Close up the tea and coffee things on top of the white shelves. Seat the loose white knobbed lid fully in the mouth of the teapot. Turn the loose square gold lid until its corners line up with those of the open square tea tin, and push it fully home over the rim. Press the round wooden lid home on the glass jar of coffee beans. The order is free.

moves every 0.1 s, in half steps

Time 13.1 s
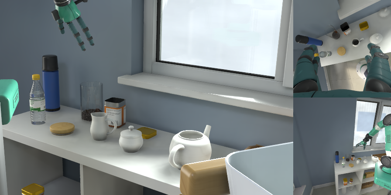C516 R436553627518584551562530428126t518426647i518574647m482574647r482426647e394454544

Rt500501500i500499500m500499500r500501500
R493514507497498500500t500505500i500495500m500495500r500505500
R483538519494496500500
R470562533489492501500t500504500i500496500m500496500r500504500
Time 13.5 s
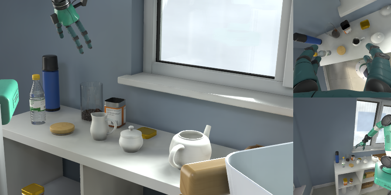C516 R434559629517586548564528428122t518431647i518569647m482569647r482431647e395455547

R464576540483488501500t500503500i500496500m500496500r500504500
R460582544479484500500t500503500
R458586546476482497500t500500501i500499500m500499500r500501500
R458586546477480495500t500508502i500487502m500487502r500513502
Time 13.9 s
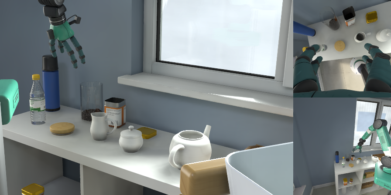C516 R425577638513593535573515433116t518433647i518565647m482565647r482435647e399462565

R458584543477480495500t500501500i500500499m500500499r500500499
R460584542478482494500t500507501i500489502m500489502r500511502
R458584543481484494500t500497498i500506498m500506498r500494498
R462574539486486495500i500505499m500505499r500495499
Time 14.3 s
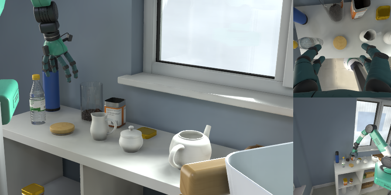C516 R416595647514597522581502442107t518437648i518560648m482560648r482440648e398474585

R470560530491492498500
R482536516497496500500
R493516507500498500500
R499502501
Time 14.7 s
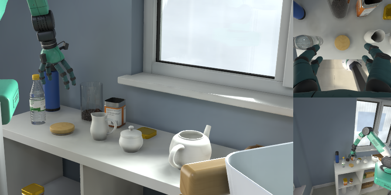C516 R413602650514597520583500444114t518435646i518565647m482565647r482435647e396480593

hold
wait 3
R500508500e500508500
R500520500e500520500
R500532500e500532500
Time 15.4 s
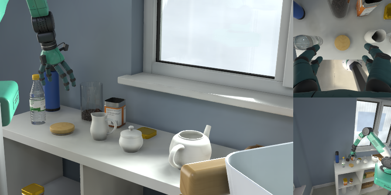C516 R413603650514597520583500444114t518435646i518565647m482565647r482435647e396482593

R500542500e501540501
R500552500e502548507
R500548500e502546504
R500542500e500542500
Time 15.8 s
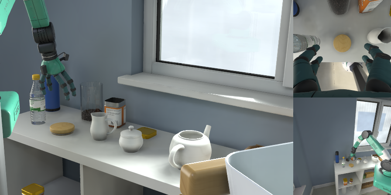C516 R413614650514597520583500444114t518435646i518565647m482565647r482435647e396492594

R500542500e500542500
R500542500e500542500
R500540500e500540500
R500536500e500538497
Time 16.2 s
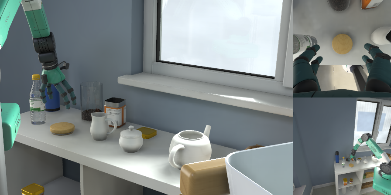C516 R413621650514597520583500444114t518435646i518565647m482565647r482435647e396501594

R500542500e500542500
R500542500e500542500
R500540500e500540500
R500538500e500540500
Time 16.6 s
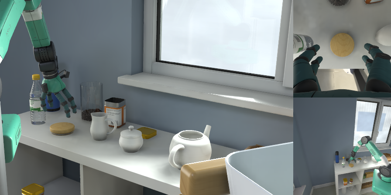C516 R413631650514597520583500444114t518435646i518565647m482565647r482435647e396509594

R500540500e500540500
R500540500e500540500
R500536500e500538497
R500526500e498532493
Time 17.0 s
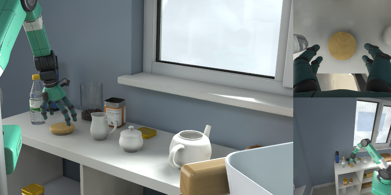C516 R413640650514597520583500444114t518435646i518565647m482565647r482435647e396518594

R500514500e500518494
hold
hold
hold
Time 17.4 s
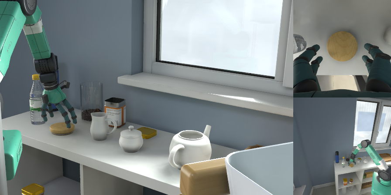C516 R413641650514597520583500444114t518435646i518565647m482565647r482435647e396520593

hold
hold
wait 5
R505520507
R510538512t500508500i500495500m500495500r500505500
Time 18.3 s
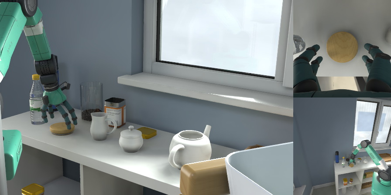C516 R413643651514597520583500444114t518435646i518565647m482565647r482435647e396521594

R510542512t500514500i500489500m500489500r500511500
R506532508i500489500m500489500r500511500
R502518504t500507500i500490500m500490500r500510500
Rt500493501i500496500m500496500r500504500
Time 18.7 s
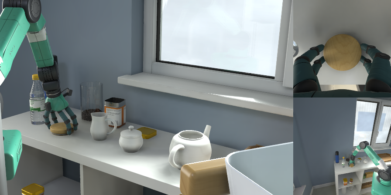C516 R415650653514597520583500444091t518447646i518554647m482554647r482447647e398526598

R500500500t500495501i500495500m500495500r500504500
Rt500506501i500482500m500482500r500517500
Rt500519500i500470498m500470498r500530498
Rt500520500i500468497m500468497r500535497
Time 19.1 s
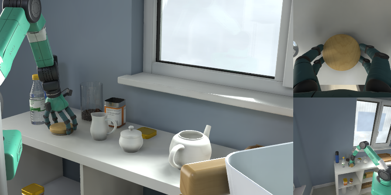C516 R415650653514597520583500444087t519447647i518550647m482550647r482446647e398526598

R500496500t500517500
R497478497t500516500i500471497m500471497r500533497
R497456497t500514500i500474498m500474498r500530498
R496430507501496499500t500512501i500477499m500477499r500527499
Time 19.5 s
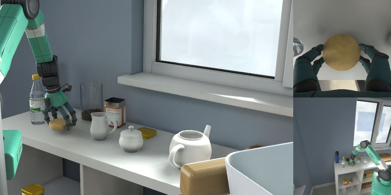C516 R415643652514597520583500444087t519446647i518550647m482550647r482446647e397523596

R498414526504492498500t500510500i500480499m500480499r500524499
R501408544506488497500t500508501i500483500m500483500r500522500
R506410556507486495500t500507500i500485500m500485500r500520500
R506416568507486495500t500506500i500486500m500486500r500519500
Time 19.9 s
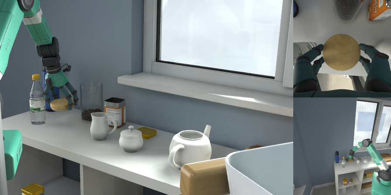C516 R415624663514596526588500452088t519446647i518550647m482550647r482446647e395516589

R508424575507484495500i500485500m500485500
R508434583508484497500t500507501i500484500m500484500r500520500
R508440589508486497500r500521500
R509446592508486497500
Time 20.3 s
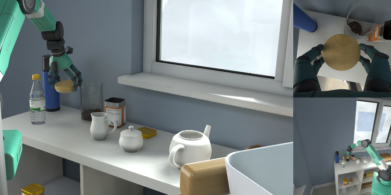C516 R416610681513594532592500462088t519446648i518550647m482550647r482446647e395519592

R509452592508488497500t500509501i500482500m500482500r500523500
R508462580506490497500i500481499m500481499r500524499
R504474561504494498500t500510500i500480499m500480499r500525499
R502484534i500479499m500479499
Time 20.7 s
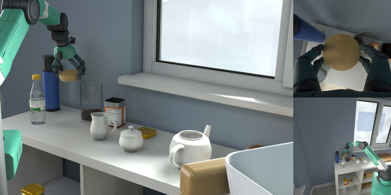C516 R418602696513592536595500468088t519446648i518550647m482550647r482446647e396528600

hold
R501498501i500480499m500480499r500524499
Rt499509500i500481499m500481499
Rr500522500
Rt500508501i500482500m500482500
Ri500483500m500483500r500521500
